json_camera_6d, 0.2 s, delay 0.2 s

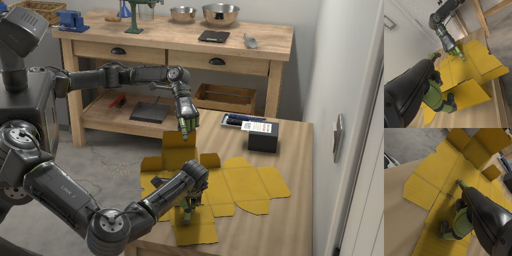R -23 273 1358, -1 94 34, -12 -34 93, 62, tips 16 17 106, 28 146 94, 6 44 74, -10 40 66, -21 39 60. L -31 31 1547, 3 96 29, -23 -27 93, 62, tips 16 -17 107, 26 -143 97, 6 -43 74, -10 -40 66, -21 -39 60. Base. Camera 871, 3 -88 -47
{"right": {"position": [-0.023, 0.273, 1.358], "rotation": [-0.993, 0.034, -0.113, -0.117, -0.343, 0.932], "gripper": 0.062, "thumb": [0.016, 0.017, 0.106], "index": [0.028, 0.146, 0.094], "middle": [0.006, 0.044, 0.074], "ring": [-0.010, 0.040, 0.066], "little": [-0.021, 0.039, 0.060]}, "left": {"position": [-0.031, 0.031, 1.547], "rotation": [-0.972, 0.093, -0.216, -0.234, -0.274, 0.933], "gripper": 0.062, "thumb": [0.016, -0.017, 0.107], "index": [0.026, -0.143, 0.097], "middle": [0.006, -0.043, 0.074], "ring": [-0.010, -0.040, 0.066], "little": [-0.021, -0.039, 0.060]}, "base": [0.000, 0.000, 0.000]}

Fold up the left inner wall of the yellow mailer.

{"right": {"position": [-0.024, 0.286, 1.362], "rotation": [-0.993, 0.029, -0.115, -0.119, -0.305, 0.945], "gripper": 0.060, "thumb": [0.016, 0.017, 0.106], "index": [0.026, 0.139, 0.102], "middle": [0.006, 0.044, 0.074], "ring": [-0.010, 0.040, 0.065], "little": [-0.021, 0.039, 0.059]}, "left": {"position": [-0.021, 0.055, 1.485], "rotation": [-0.972, 0.090, -0.218, -0.235, -0.298, 0.925], "gripper": 0.062, "thumb": [0.016, -0.017, 0.106], "index": [0.026, -0.143, 0.097], "middle": [0.006, -0.043, 0.074], "ring": [-0.010, -0.040, 0.066], "little": [-0.021, -0.039, 0.059]}, "base": [0.000, 0.000, 0.000]}
